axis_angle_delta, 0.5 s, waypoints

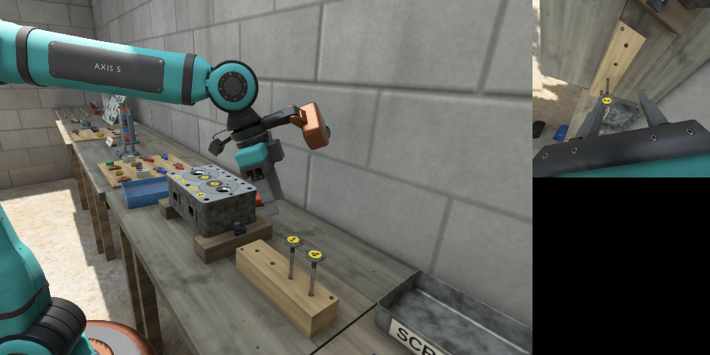R 467 -333 994, 22 -29 -93, 79 61 0, 60. Camera 114 -705 1233, 62 70 -35, 76 -66 3

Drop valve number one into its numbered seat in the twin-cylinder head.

position: -0.6 -5.9 -0.5; rotation: -0.12 0.07 -0.99 3.3
